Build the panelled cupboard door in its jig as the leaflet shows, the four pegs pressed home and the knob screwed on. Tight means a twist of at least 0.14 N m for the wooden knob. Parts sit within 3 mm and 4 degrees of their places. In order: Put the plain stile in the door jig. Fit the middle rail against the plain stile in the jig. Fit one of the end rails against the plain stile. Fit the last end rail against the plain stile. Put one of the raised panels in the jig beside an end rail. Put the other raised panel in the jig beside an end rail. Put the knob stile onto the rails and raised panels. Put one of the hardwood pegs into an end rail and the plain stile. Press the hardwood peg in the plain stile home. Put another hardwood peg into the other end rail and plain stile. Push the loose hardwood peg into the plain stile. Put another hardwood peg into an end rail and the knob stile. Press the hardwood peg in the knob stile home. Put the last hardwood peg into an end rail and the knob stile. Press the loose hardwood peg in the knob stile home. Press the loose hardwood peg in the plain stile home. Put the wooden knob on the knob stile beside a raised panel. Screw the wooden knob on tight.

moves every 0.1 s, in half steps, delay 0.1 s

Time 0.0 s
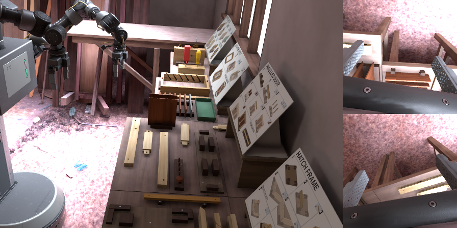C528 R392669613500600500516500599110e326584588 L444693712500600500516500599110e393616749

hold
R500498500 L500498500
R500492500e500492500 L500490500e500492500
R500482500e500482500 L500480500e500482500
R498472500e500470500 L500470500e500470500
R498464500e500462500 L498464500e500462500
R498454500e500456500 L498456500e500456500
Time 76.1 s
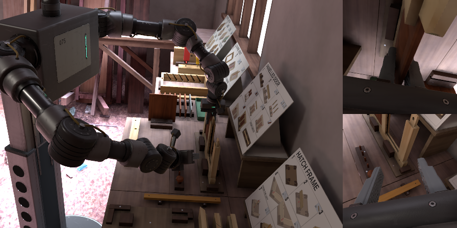C528 R534691523549546574587463466056e449630445 L564714625500599517400500500013e524610643

L500502500498500500512
hold
hold
hold
L500498500
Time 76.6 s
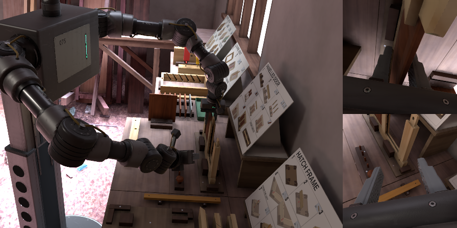C528 R534691523548546574587463466056e449630445 L565714625500599516400500500025e524610643

L500486498
L500472496
L500450492
L498434490
L496424490500498500500
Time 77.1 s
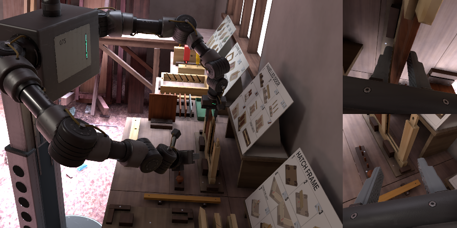C528 R534691523548546574587463466056e449630445 L565708624500599516400500500025e524607645

L490426498500494500500
L471432525500476496500
L448440554498458494500
L427456583496442492500
L416468600492432490497
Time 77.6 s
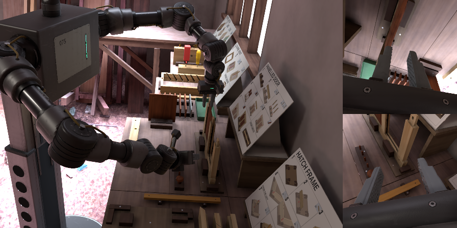C528 R534691522548546574587463466056e449630445 L558691629500599515402503480025e522596656

L410482606492426490500e430496641
L408492606494426492500
L408502602494426494500
L410510602494426494500
L412520602494426494500
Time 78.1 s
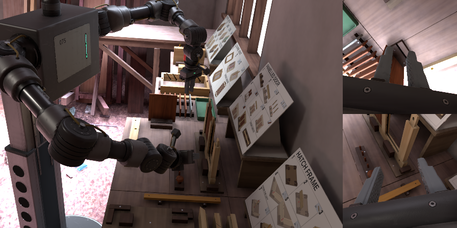C528 R534691523548546574587463466056e449630445 L536688655501600509433507426022e504596690

L412528604494426496500
L412540602494428496500
L418546593494434496500
L435542573496448498500
L454534550498462500500
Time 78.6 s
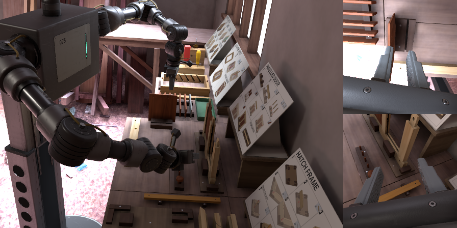C528 R534691523548546574587463466056e449630445 L515697680501600504487504401022e476605714

L479518525500480500500
hold
L502500500
hold
hold
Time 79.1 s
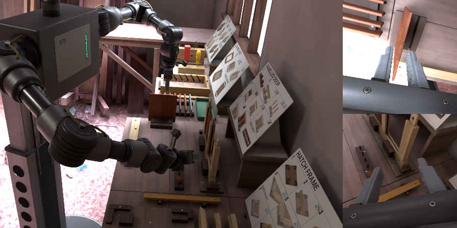C528 R534691523548546574587463466056e449630445 L511700685500600503500503400022e468607718

L498518500
L498540498
L500570498
L500584498
L500586498
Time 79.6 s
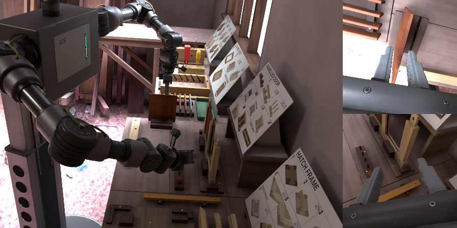C528 R534691523549546574587463466056e449630445 L511710685500600503500503400022e471607716

L500570500
L500548500
L498530500498498500500
L498514498e500508498
hold
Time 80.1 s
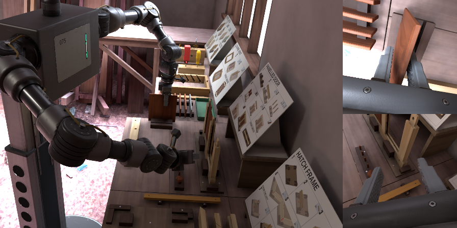C528 R534691523549546574587463466056e449630445 L511723685500600503500503400022e479610712

hold
L500500500500500500477
L500500500
hold
hold
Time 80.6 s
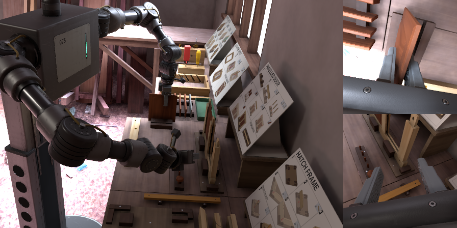C528 R534691523548546574587463466056e449630445 L511724685500600503500503400013e479611712

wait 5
L502498498
hold
hold
hold
hold
L498488500
L498476498
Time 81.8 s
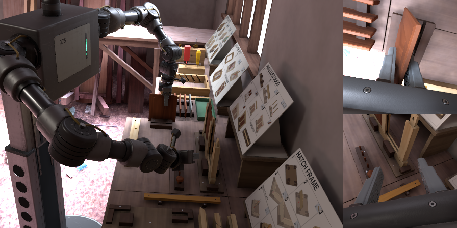C528 R534691523548546574587463466056e449630445 L511724685500600503500503400013e479611712

L498452496
L499432486500494500500
L500422458500482498500
L503424428500468498500
L512430401500458500500
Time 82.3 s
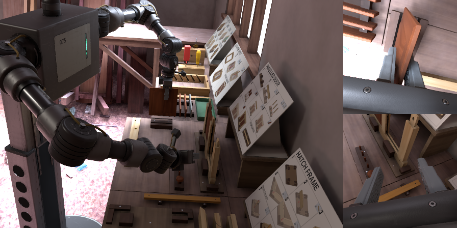C528 R534691523548546574587463466056e449630445 L511712681500600503506503400013e475608715

L523436387498450500500
L533440379498448500500
L539440378498446500500e597476430
Re500500500 L543440382498448500500e599460416
L549438384498448500500e592442406
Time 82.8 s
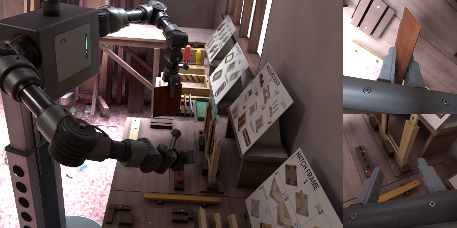C528 R534691523548546574587463466056e449630445 L516696654500600502545502411013e492605703

L553442388500450500500e584436402
L559440387500448498500e576434393
L562442389498450498500e562440395
L566444393498452500500e552440392
L570444395498452500500e542446396
